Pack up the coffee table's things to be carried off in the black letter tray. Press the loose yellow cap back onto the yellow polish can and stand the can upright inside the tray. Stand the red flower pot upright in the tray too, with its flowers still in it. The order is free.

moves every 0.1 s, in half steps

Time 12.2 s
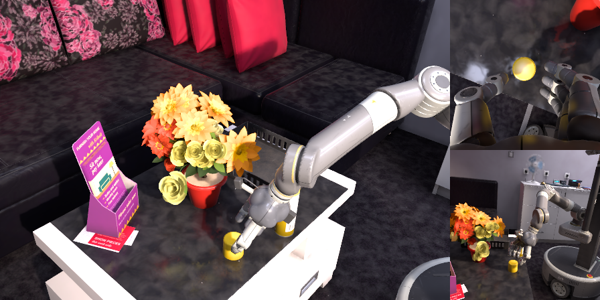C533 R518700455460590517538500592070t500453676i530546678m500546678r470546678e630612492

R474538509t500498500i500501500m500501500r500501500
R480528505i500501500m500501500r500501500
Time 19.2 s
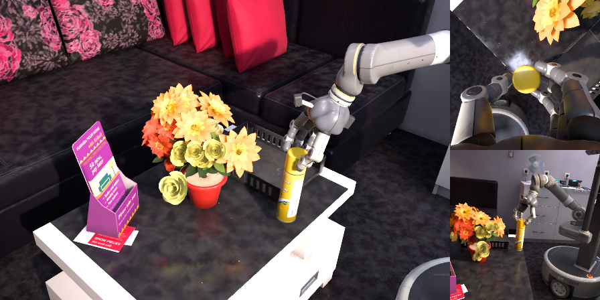C533 R555655484459591502499498600050t500465676i530527678m500538679r470524677e675595519

R555496574500520498500
R553494582502522498500e560488510
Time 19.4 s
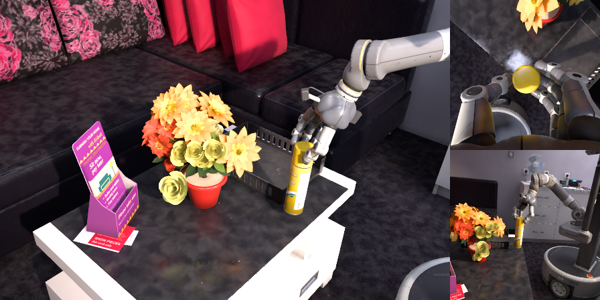C533 R561654492460592505507498600050t500465676i530527678m500538679r470524677e683593520

R545494586502524498500e550492508
R537496587500524496500
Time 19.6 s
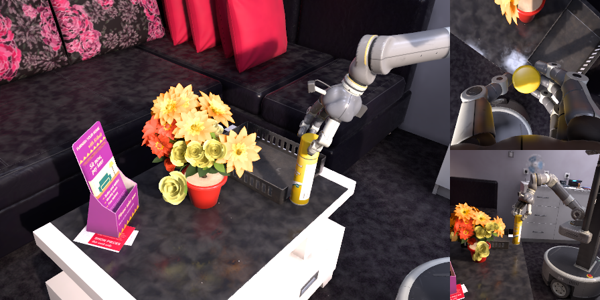C533 R566654502461592509516497599050t500465676i530527678m500538679r470524677e689592521

R529496593500524496500
R521496595500524498500
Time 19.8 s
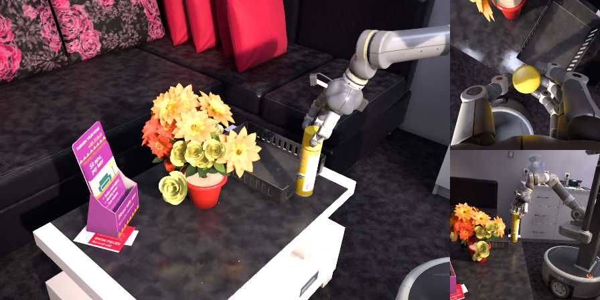C533 R569654510463592511523497597050t500465676i530527678m500538679r470524677e692592522

R515498597500522498500
R511502596502522498500e502508508
